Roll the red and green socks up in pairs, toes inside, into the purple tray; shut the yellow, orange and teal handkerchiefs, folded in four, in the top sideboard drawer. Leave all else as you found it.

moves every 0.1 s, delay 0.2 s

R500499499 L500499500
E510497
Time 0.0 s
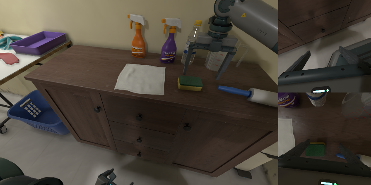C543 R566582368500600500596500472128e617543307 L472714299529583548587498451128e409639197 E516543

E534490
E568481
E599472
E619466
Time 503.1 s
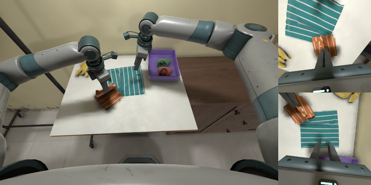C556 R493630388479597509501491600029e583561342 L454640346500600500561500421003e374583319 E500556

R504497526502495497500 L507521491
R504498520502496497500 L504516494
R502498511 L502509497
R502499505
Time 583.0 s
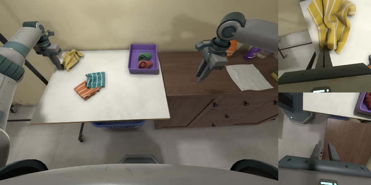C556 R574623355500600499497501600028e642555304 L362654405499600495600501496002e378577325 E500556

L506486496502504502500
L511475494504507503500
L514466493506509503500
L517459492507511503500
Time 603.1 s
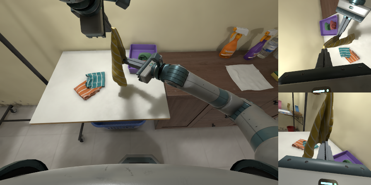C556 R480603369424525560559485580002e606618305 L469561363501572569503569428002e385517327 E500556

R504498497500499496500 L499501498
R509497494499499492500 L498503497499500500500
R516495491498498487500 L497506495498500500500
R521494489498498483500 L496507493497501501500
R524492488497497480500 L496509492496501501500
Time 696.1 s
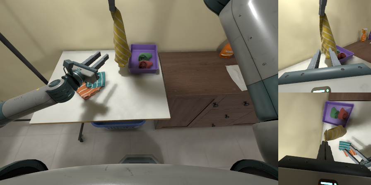C556 R468562406485590542503543410002e552524343 L453602378541512590591500459035e351600278 E500556

hold
hold
hold
hold
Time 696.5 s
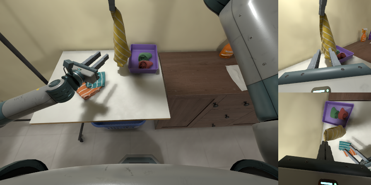C556 R468562406485590542503543410002e552524343 L453602378541512590591500459035e351600278 E500556

hold
hold
hold
hold
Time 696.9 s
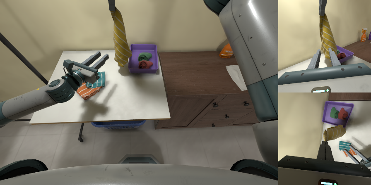C556 R468562406485590542503543410002e552524343 L453602378541512590591500459035e351600278 E500556

hold
hold
hold
hold
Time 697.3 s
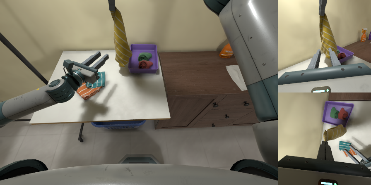C556 R468562406485590542503543410002e552524343 L453602378541512590591500459035e351600278 E500556

hold
hold
hold
hold
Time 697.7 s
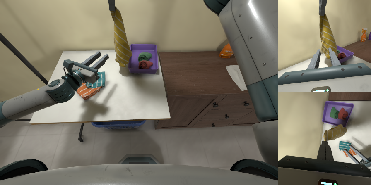C556 R468562406485590542503543410002e552524343 L453602378541512590591500459035e351600278 E500556

hold
hold
hold
hold
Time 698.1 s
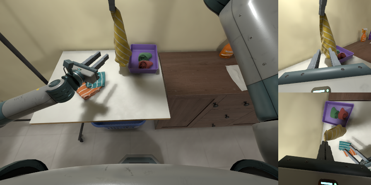C556 R468562406485590542503543410002e552524343 L453602378541512590591500459035e351600278 E500556

hold
hold
hold
hold
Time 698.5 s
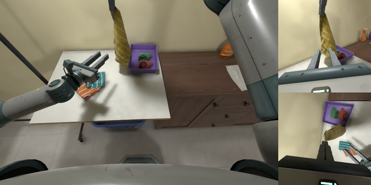C556 R468562406485590542503543410002e552524343 L453602378541512590591500459035e351600278 E500556

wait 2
R502499498499498499500
R502499497499495498500
R503499496499491497500
R504499495499488496500
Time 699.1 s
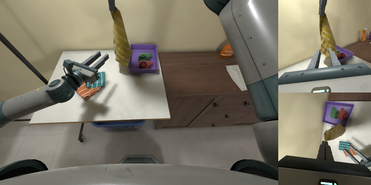C556 R468562406485590541506542409002e552524343 L453602378541512590591500459035e351600278 E500556

R505499494499487495500
R505499493499486494500
R504499494499486494500
R504499494499486494500
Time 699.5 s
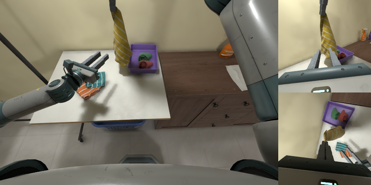C556 R468562404484591538519541411002e553524343 L453602378541512590591500459035e351600278 E500556

R504499494498486494500
R504499494498486494500
R504499494499486494500
R504500494499486494500
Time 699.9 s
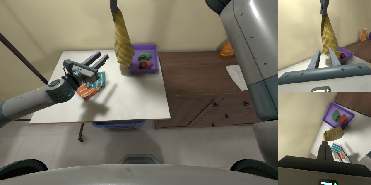C556 R470562403485593534537537415002e552524343 L453602378541512590591500459035e351600278 E500556

R504499495499486495500
R504499495498486495500e497497498
R504499495499486494500
R503499495499485494500
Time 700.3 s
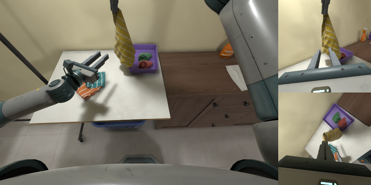C556 R470562401486594530554533422002e552523342 L453602378541512590591500459035e351600278 E500556

R503499496499485494500
R503499496499485495500
R503499496500486496500
R503499496501486496500
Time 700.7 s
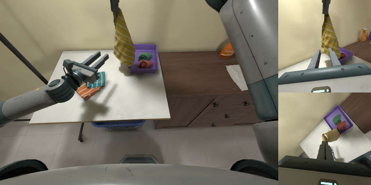C556 R471562400488596526569527433002e550522342 L453602378541512590591500459035e351600278 E500556

R503499497501485496500
R502499497501485496500
R502500497500485496500
R502500496500485496500
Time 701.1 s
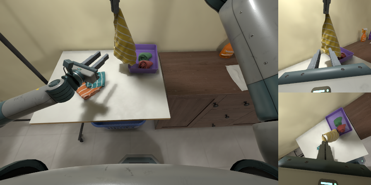C556 R472562399488596525581524446002e551522342 L453602378541512590591500459035e351600278 E500556

R503499496501485496500
R503499496501485497500
R503499497501486497500
R502499497500486496500
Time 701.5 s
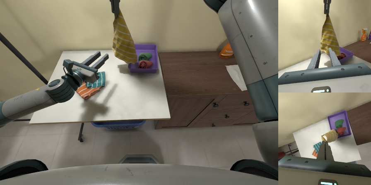C556 R472562399488597523591519464002e551522342 L453602378541512590591500459035e351600278 E500556

R502499497500485496500
R501499497501485496500
R502499497501485496500e497499499
R502499497501485496500
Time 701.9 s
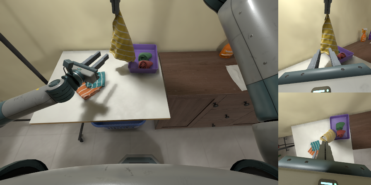C556 R472562398489597521597515481002e550523342 L453602378541512590591500459035e351600278 E500556

R502499497501485496500
R502500497501485496500
R502500497501485496500
R502500498500485496500
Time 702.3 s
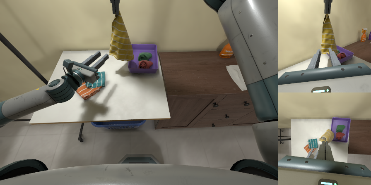C556 R473562398490597520599511497002e550522342 L453602378541512590591500459035e351600278 E500556

R502499498500486496500
R502499498500486497500
R502499498501488497500
R502499498501490498500
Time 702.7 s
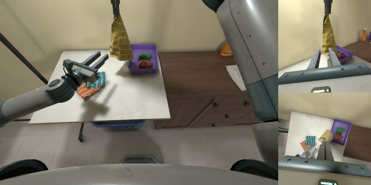C556 R473563397491598519599506515002e548522342 L453602378541512590591500459035e351600278 E500556

hold
hold
hold
hold
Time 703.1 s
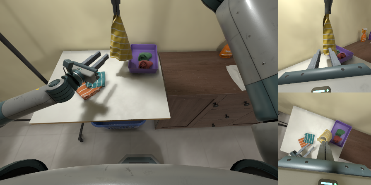C556 R473563397491598518597504525002e548522342 L453602378541512590591500459035e351600278 E500556

hold
hold
R501499499500497500500 L502499499500501500500
R501499499500495499500 L502500498500502500500
R501499498501491499500 L502501498500504501500
